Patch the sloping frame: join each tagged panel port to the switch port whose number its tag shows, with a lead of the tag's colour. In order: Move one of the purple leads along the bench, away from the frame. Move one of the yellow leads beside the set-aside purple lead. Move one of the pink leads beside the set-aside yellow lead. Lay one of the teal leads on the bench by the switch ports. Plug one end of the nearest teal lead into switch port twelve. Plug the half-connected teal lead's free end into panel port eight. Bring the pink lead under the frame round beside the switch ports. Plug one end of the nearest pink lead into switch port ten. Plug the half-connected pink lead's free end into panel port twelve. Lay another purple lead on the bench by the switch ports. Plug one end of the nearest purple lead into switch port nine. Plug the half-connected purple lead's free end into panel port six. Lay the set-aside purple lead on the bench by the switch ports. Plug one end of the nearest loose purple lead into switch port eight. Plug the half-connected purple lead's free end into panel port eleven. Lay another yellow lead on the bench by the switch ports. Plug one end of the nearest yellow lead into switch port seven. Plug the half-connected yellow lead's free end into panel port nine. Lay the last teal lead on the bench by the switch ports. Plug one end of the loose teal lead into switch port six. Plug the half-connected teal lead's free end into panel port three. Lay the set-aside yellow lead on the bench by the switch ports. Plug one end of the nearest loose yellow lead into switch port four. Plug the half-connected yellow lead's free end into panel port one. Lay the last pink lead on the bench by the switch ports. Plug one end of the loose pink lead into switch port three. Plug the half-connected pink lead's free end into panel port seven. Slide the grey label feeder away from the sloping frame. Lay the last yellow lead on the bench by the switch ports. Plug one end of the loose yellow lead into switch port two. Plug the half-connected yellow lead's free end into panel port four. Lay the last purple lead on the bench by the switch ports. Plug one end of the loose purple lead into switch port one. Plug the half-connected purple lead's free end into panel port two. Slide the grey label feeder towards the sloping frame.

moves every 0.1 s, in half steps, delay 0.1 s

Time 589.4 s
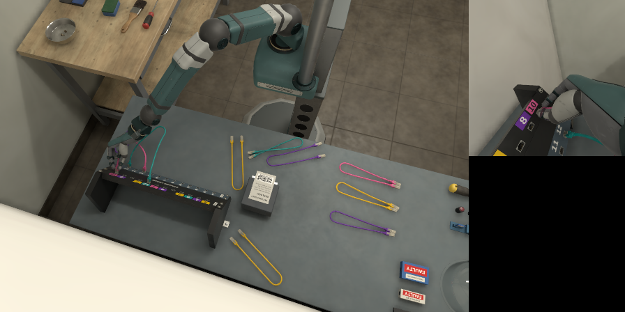C568 R379776352485557419403505522000t514539624i515561626m507544562e476701434

hold
hold
hold
hold
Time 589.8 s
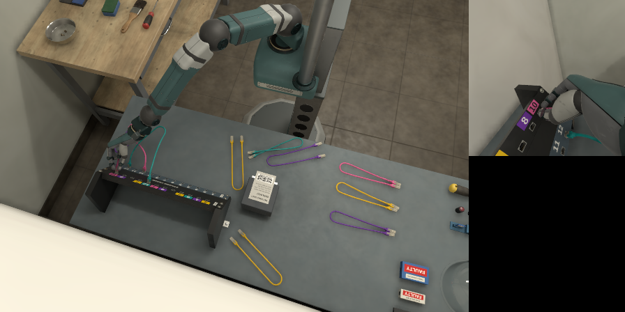C568 R379775351485556419403505522000t513540624i517559625m507545562e476701433

hold
R503506496
R503504496
R502504495
hold
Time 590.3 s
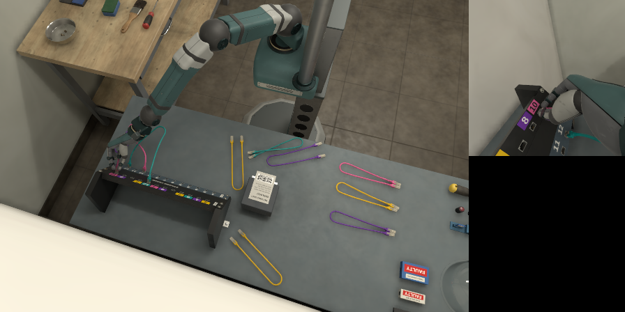C568 R379775351485556419403505522000t513541624i517559625m507545562e476701433

hold
Rt501508497i501492496
Rt501509497i501491496
Rt499493502i499500501m499498512
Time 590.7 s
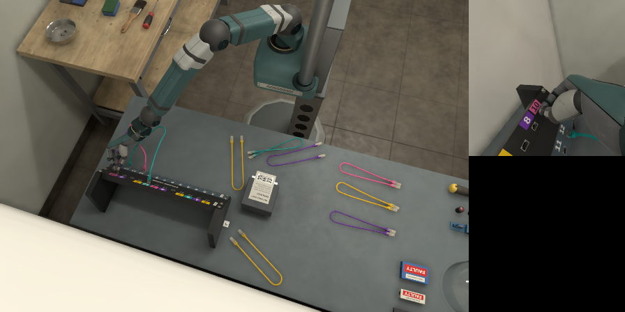C568 R379775350485556419402505522000t516545622i517555624m507546562e476701433

Ri499501502
Ri499500502
Ri500497501
Ri500495499m500501502
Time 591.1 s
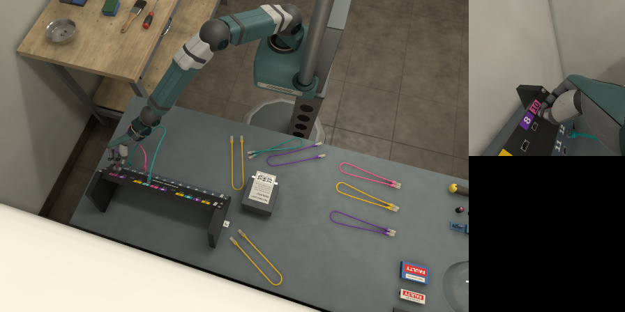C568 R379775350485556419402505522000t515539624i517555626m506543572e476701433

Ri500494498
Ri500494498
hold
R500500500500500500500i501496499
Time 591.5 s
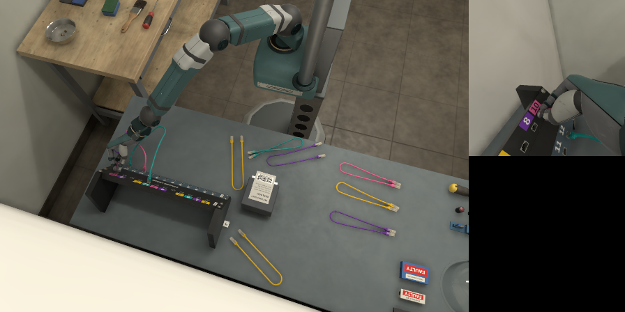C568 R379775350485556419402505522000t515538624i517552625m506543573e476701433

hold
hold
Ri500499500
Rt501506499i500497499
R500500500t501512496i501491496m500500497
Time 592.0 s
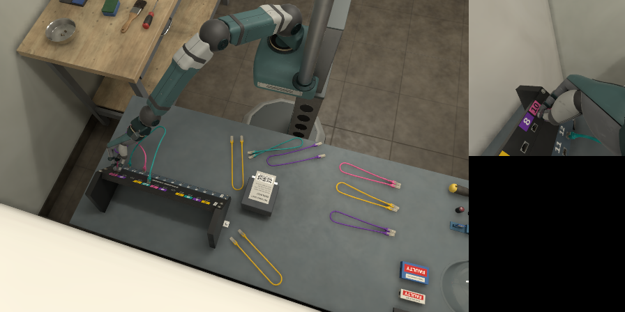C568 R379775350485556419402505522000t515537624i517550625m506543573e476701433

Rt502516494i502486494
Rm500500497
Rm500500497
Rm500500497
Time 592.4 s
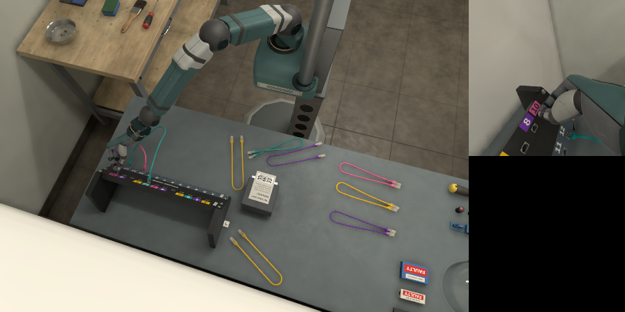C568 R379775350485556419402505522000t514540624i517550625m506543571e476701433

R501502502t502512496i502488495
R503506501t502505498i501496498m500500501
R504508500t501494500i499509500m500500504
R503508501t501488501i498516501m500500506
